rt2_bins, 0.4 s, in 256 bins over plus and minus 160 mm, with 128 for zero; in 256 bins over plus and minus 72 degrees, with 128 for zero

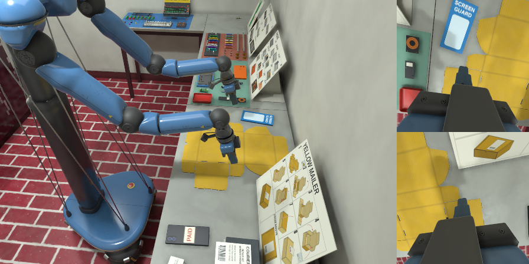R 711 -166 925, 31 1 -95, 0 -100 -1, 0. L 710 240 926, 31 0 -95, 0 -100 0, 0. Base. Camera 656 -957 1773, -8 74 -66, 99 11 0

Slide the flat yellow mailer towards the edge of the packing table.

0 128 127 99 128 128 128 255 127 128 99 128 128 128 255 128 128 128
